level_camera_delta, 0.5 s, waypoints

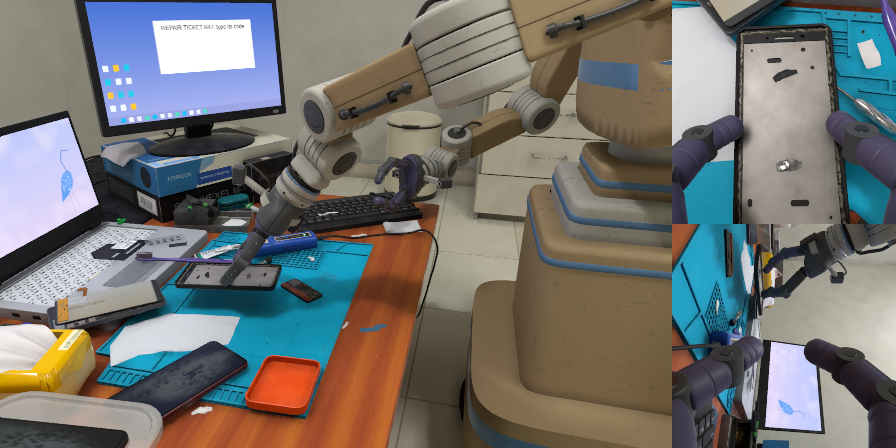R 85 323 941, -64 0 -77, 0 -100 0, 25, tips 0 -21 146, 0 20 147. L -153 357 687, -61 79 5, 8 0 100, 52, tips 0 35 146, 0 -34 147. Camera 421, 0 39 92, 100 0 0

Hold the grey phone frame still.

R500500500i500500501 L572454573500531500485t500476493i500535488
